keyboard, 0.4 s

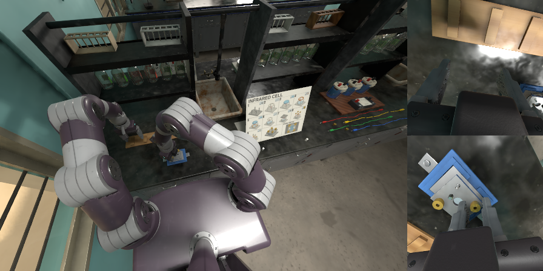R -182 727 314, 0 100 1, -29 0 -96, 23. L -400 669 411, 0 100 -1, 97 0 24, 75. Base. Camera 782, 0 84 54, 100 0 0

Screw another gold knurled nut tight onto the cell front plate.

R> q45
